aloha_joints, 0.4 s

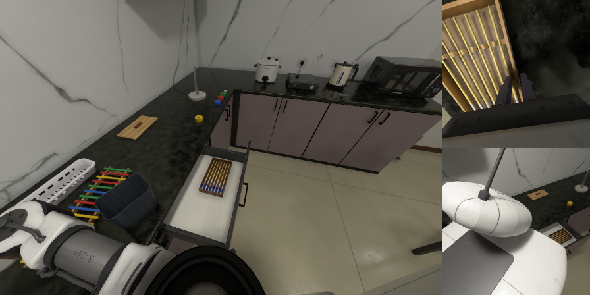R joints -52 92 -99 76 -86 82 -25, 245 612 900, 0 0 -100, 47 89 1, 20. Torso joints 682. Base. Head -14 43. Camera 251 -20 1479, 71 -17 -68, -24 -97 0
[-0.910, 1.608, -1.722, 1.322, -1.502, 1.431, -0.433, 0.18, 0.682, 0.000, 0.000, 0.000, -0.239, 0.749]

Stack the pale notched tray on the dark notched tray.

[-0.910, 1.608, -1.721, 1.322, -1.502, 1.432, -0.433, 0.00, 0.682, 0.000, 0.000, 0.000, -0.239, 0.749]
